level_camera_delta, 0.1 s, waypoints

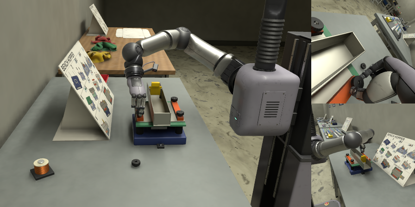R -39 410 924, -1 100 1, 23 2 -97, 10, tips 14 24 104, 12 55 105, 6 37 53, -8 35 47. Base. Camera 522, 1 38 92, 100 -4 0

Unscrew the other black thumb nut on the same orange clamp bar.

R499500499499447498490t500522492i505475490m500500500r500501499 B500500500
